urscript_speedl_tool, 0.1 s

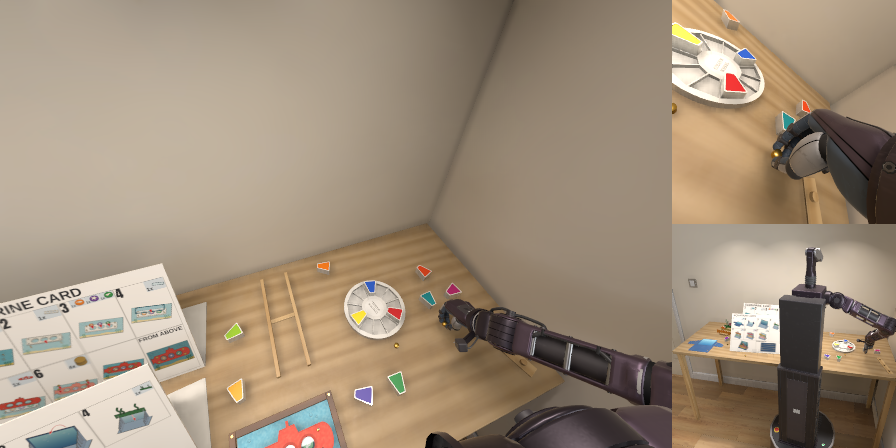R 301 671 277, -2 100 0, -20 0 98, 3, tips 12 31 104, 20 50 106, 5 44 104, -8 34 49, -18 34 44. Base. Camera 724, 0 71 70, 100 0 0

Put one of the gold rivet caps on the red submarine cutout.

speedl(in_tool([0.150, -0.061, -0.006, 0.01, -0.02, -0.63]), a=5)
rq_move(255)
set_thumb([0.003, 0.018, 0.001])
set_index([0.000, -0.018, -0.007])
set_middle([0.000, 0.000, 0.000])
set_ring([0.000, 0.000, 0.000])
set_little([0.000, 0.000, 0.000])
set_base([0.000, 0.000, 0.00])
